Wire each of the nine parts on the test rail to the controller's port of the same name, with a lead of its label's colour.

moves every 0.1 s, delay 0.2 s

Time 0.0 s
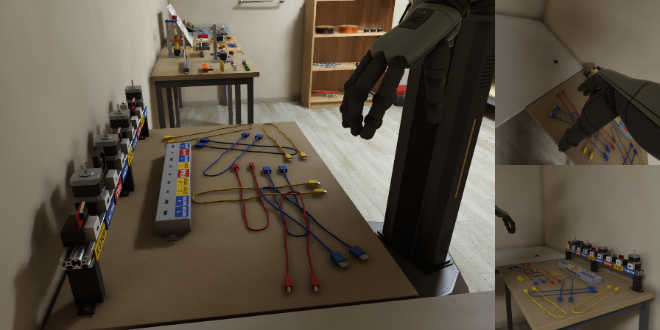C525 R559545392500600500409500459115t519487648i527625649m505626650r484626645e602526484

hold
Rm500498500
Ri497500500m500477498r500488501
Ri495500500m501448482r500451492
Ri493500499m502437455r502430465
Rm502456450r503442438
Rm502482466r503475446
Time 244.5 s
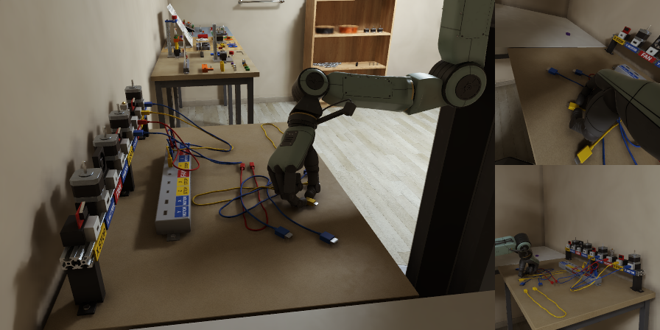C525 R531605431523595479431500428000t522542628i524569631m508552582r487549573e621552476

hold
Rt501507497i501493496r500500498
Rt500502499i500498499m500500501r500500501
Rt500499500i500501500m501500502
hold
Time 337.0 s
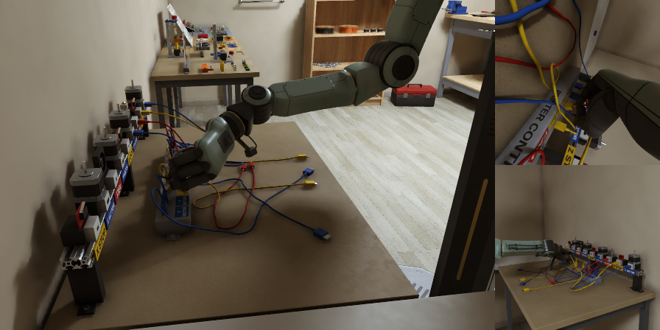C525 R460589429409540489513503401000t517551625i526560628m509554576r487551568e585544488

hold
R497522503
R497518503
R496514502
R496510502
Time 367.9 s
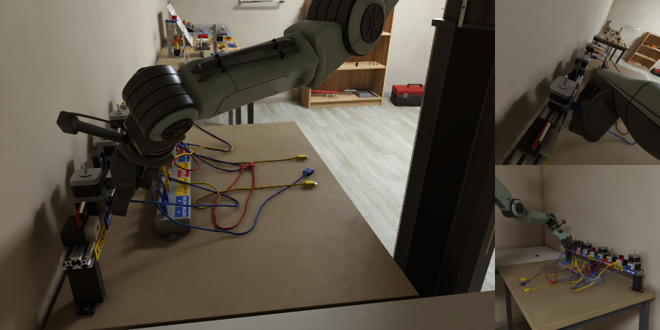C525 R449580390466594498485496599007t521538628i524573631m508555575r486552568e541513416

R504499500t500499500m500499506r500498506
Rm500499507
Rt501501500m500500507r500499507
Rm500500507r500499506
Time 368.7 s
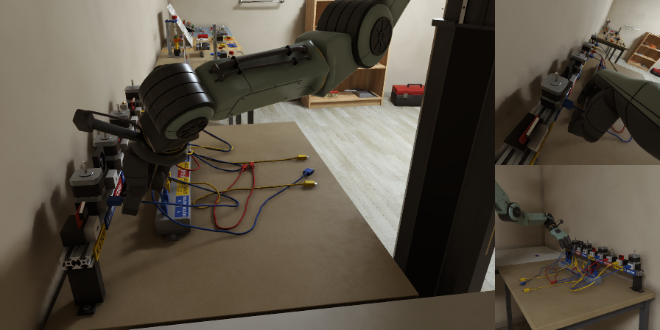C525 R453580391466594499485496599010t522536628i524577630m508553587r486549578e545517418

R499501501t500501500i500498500
Rt500504500i500495500
hold
Ri501495500
Rt500502500i501495500
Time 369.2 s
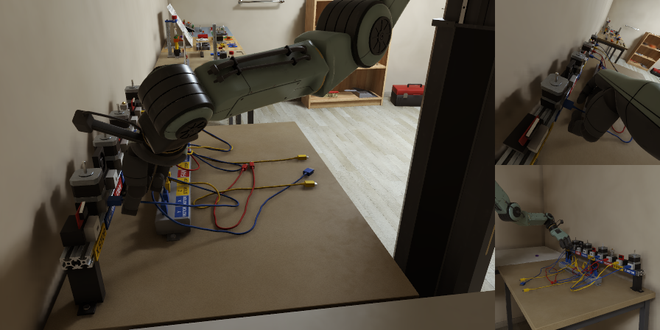C525 R452580391466594499486496599007t522537628i524575631m508553589r487548579e544517418

Ri501495500
Rt500502500i500495500
Rt500503500i500495500
Rt500504500i500496500
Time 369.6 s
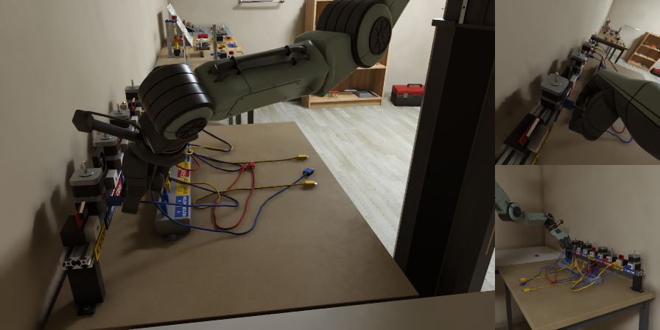C525 R452580391466594499485496599000t522541628i525568631m508553589r487548579e545517418

Rt500504500
Rt500504500i500499500
R499500499t500504500
R498499499t500504500
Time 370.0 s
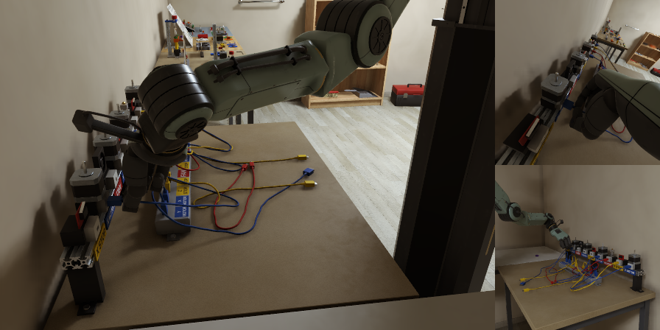C525 R452580391466594499485496599000t522545628i525564631m508553589r487548579e544517418

Rt501504498i501494497
R497499500t503515490i504483489m500500497r500501497
R497499500t505525482i506474480m500500496r500500496
R496498499t506528480i507472478m500500496
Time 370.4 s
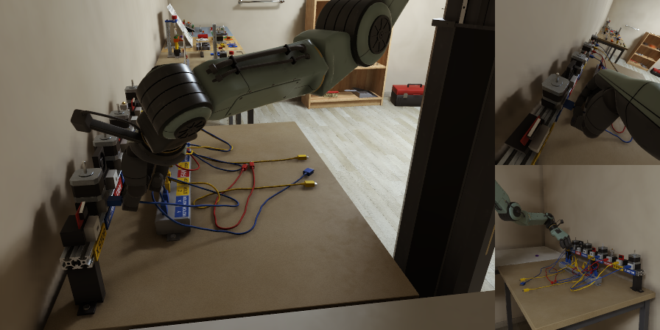C525 R452580391466594499485496599000t522547629i525564632m508553589r487548579e544517418

R495498498m500500496r500500497
R494498498i507472477m500500496r500500497
Rt506529479m500500496r500500497
R493498498m500500496r500501497
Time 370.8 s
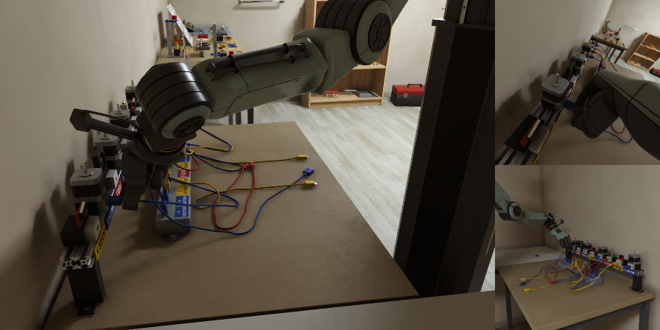C525 R452579391466594499486496599000t522547629i525564632m508553584r487548575e544516418

Rm500500496r500501497
hold
R493499498i507471476m500501497r500501497
hold
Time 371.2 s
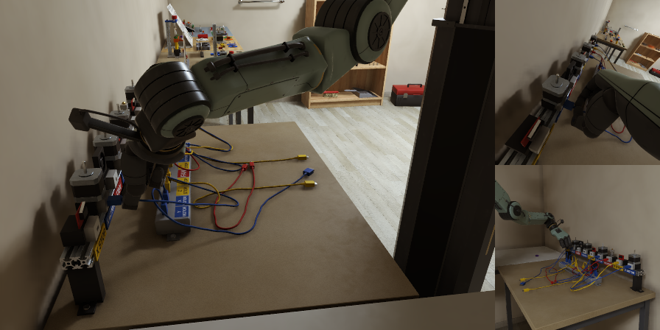C525 R452579391467594499486496599000t521548629i525564632m508553579r486549571e543516417

Rt506528479i507472476
R497499499t504520486i505480484m500500502r500500502
R501500500t502502496i501498494m500500507r500499506
R502500500500499500500t501490499i499511498m500499507r500497509
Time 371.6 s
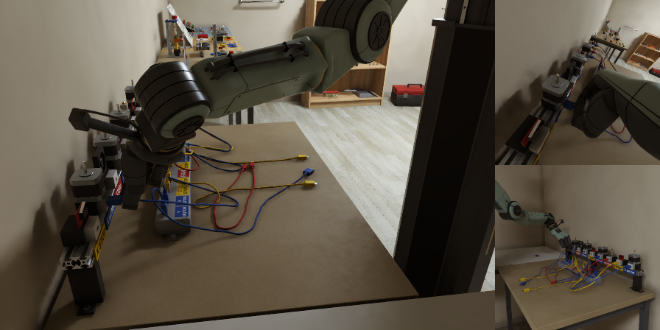C525 R452579391467594499486496599000t521548629i525564632m508554576r486550568e543515417

R503499500t501487500i499514499m500499510r500498508
R504497500i498513502r500500506
R504494501t500495501i499505501m500499504
R505488501m500500502
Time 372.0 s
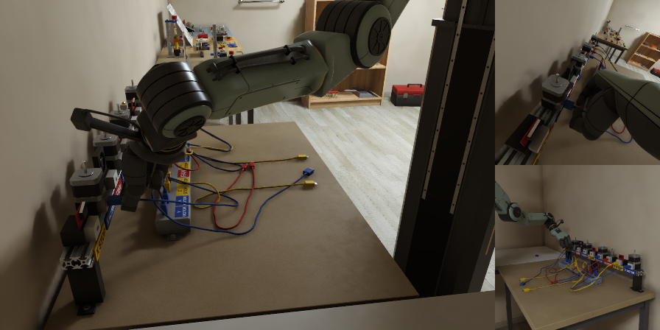C525 R452579391466594498485496599004t523540628i524573630m508553585r487548577e545517418

R507481500i500499500
R509473501t500501500
R509468501
R507476500
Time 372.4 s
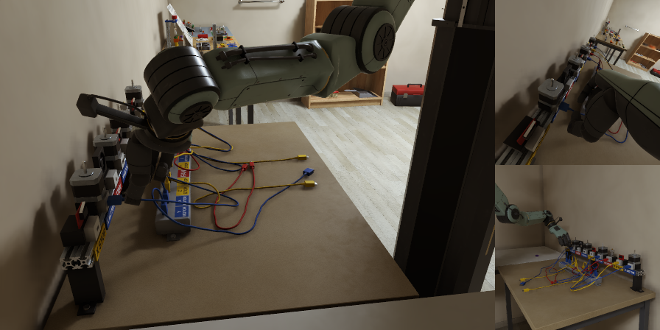C525 R455574391466594498485496599011t522535629i523578631m508552590r487549580e547520420

R503486500
R501494500
R500497500
hold
